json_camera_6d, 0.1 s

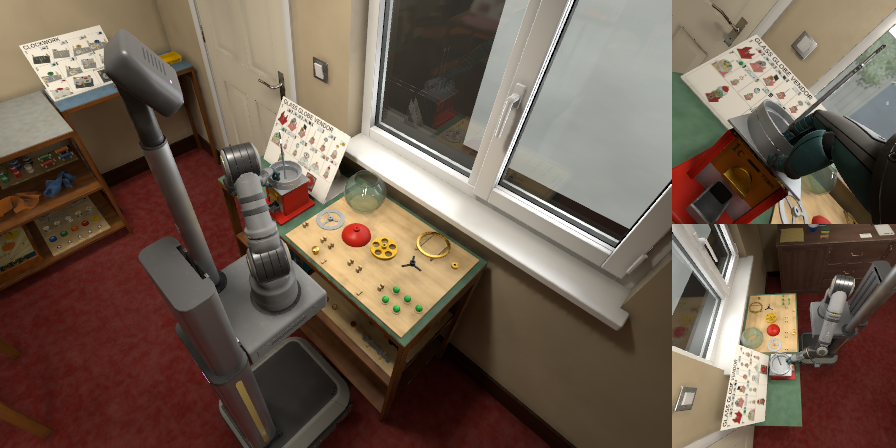R -236 -154 1440, 23 36 91, 56 -81 18, 9, tips 16 29 103, 19 51 107, 5 51 106. Base. Camera 1920, 0 -68 -74
{"arm": {"position": [-0.236, -0.154, 1.440], "rotation": [-0.794, -0.470, 0.385, 0.564, -0.806, 0.179], "gripper": 0.009, "thumb": [0.016, 0.029, 0.103], "index": [0.019, 0.051, 0.107], "middle": [0.005, 0.051, 0.106]}, "base": [0.000, 0.000, 0.000]}

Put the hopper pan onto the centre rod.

{"arm": {"position": [-0.238, -0.150, 1.442], "rotation": [-0.800, -0.459, 0.386, 0.553, -0.813, 0.179], "gripper": 0.000, "thumb": [0.018, 0.046, 0.096], "index": [0.017, 0.035, 0.100], "middle": [0.004, 0.042, 0.102]}, "base": [0.000, 0.000, 0.000]}
